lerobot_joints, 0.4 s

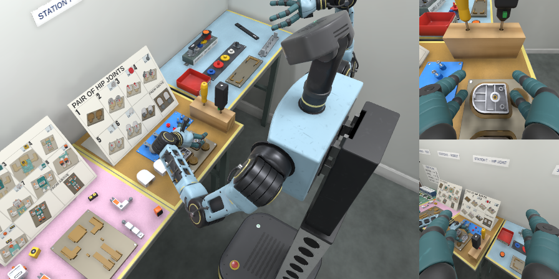R joints -3 51 75 141 -72 90 -89, 328 -329 520, 84 45 -29, 49 -87 7, 112, tips 19 -66 131, 19 66 131, -19 66 131, -19 -66 131. L joints 23 9 -32 77 70 -69 19, 472 -53 59, -1 -82 -58, -100 1 0, 72, tips 19 44 131, 19 -44 131, -19 -45 131, -19 44 131. Torso joints 752. Base. Camera -69 662 1155, 34 -52 -79, -84 -55 0
{"right_j1.pos": -2.6, "right_j2.pos": 51.4, "right_j3.pos": 75.0, "right_j4.pos": 140.6, "right_j5.pos": -71.8, "right_j6.pos": 90.1, "right_j7.pos": -88.9, "right_grip.pos": 100, "right_thumb_x.pos": 18.6, "right_thumb_y.pos": -65.9, "right_thumb_z.pos": 131.2, "right_index_x.pos": 18.6, "right_index_y.pos": 65.7, "right_index_z.pos": 131.2, "right_middle_x.pos": -18.6, "right_middle_y.pos": 65.7, "right_middle_z.pos": 131.2, "right_ring_x.pos": -18.6, "right_ring_y.pos": -65.7, "right_ring_z.pos": 131.2, "left_j1.pos": 23.2, "left_j2.pos": 9.2, "left_j3.pos": -31.9, "left_j4.pos": 77.3, "left_j5.pos": 69.9, "left_j6.pos": -69.5, "left_j7.pos": 18.9, "left_grip.pos": 64, "left_thumb_x.pos": 18.6, "left_thumb_y.pos": 43.8, "left_thumb_z.pos": 131.1, "left_index_x.pos": 18.6, "left_index_y.pos": -44.1, "left_index_z.pos": 131.1, "left_middle_x.pos": -18.6, "left_middle_y.pos": -44.6, "left_middle_z.pos": 131.2, "left_ring_x.pos": -18.6, "left_ring_y.pos": 44.1, "left_ring_z.pos": 130.7, "t1.pos": 751.5, "forward.pos": 0.0, "left.pos": 0.0, "turn_left.pos": 0.0}

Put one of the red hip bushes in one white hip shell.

{"right_j1.pos": -2.6, "right_j2.pos": 51.4, "right_j3.pos": 75.0, "right_j4.pos": 140.7, "right_j5.pos": -71.8, "right_j6.pos": 90.1, "right_j7.pos": -88.9, "right_grip.pos": 100, "right_thumb_x.pos": 18.6, "right_thumb_y.pos": -65.8, "right_thumb_z.pos": 131.2, "right_index_x.pos": 18.6, "right_index_y.pos": 65.7, "right_index_z.pos": 131.2, "right_middle_x.pos": -18.6, "right_middle_y.pos": 65.7, "right_middle_z.pos": 131.2, "right_ring_x.pos": -18.6, "right_ring_y.pos": -65.7, "right_ring_z.pos": 131.2, "left_j1.pos": 23.3, "left_j2.pos": 15.4, "left_j3.pos": -27.0, "left_j4.pos": 79.8, "left_j5.pos": 75.9, "left_j6.pos": -77.3, "left_j7.pos": 20.0, "left_grip.pos": 64, "left_thumb_x.pos": 18.6, "left_thumb_y.pos": 43.7, "left_thumb_z.pos": 130.8, "left_index_x.pos": 18.6, "left_index_y.pos": -43.9, "left_index_z.pos": 131.1, "left_middle_x.pos": -18.6, "left_middle_y.pos": -44.3, "left_middle_z.pos": 131.2, "left_ring_x.pos": -18.6, "left_ring_y.pos": 43.7, "left_ring_z.pos": 130.9, "t1.pos": 751.5, "forward.pos": -0.1, "left.pos": 0.1, "turn_left.pos": 0.0}
